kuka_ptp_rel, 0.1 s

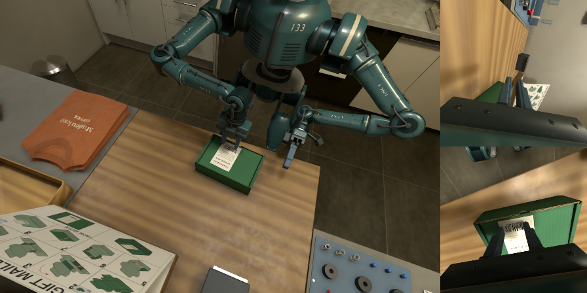R joints 77 18 -87 103 71 -91 83, 415 -7 891, 11 0 -99, -1 100 0, 40. L joints 62 57 -117 137 -32 -89 19, 404 209 891, 95 4 -30, 30 0 95, 11. Torso joints 385. Base. Camera 872 135 1594, -51 -20 -84, -44 90 5

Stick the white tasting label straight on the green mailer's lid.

R: PTP_REL {A1 -0.40, A2 -0.08, A3 -0.29, A4 -0.11, A5 -0.47, A6 0.31, A7 0.06}
